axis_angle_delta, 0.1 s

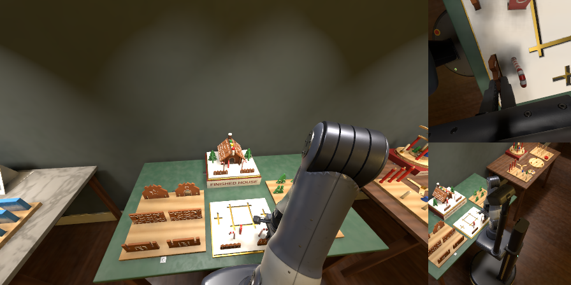R 259 -126 68, 0 5 -100, 100 -2 0, 7. Base. Camera 28 144 782, 81 -9 -59, -11 -99 0

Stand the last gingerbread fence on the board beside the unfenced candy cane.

position: -0.1 0.0 -0.5; gripper: 0.7
base: 0.0 0.0 0.0
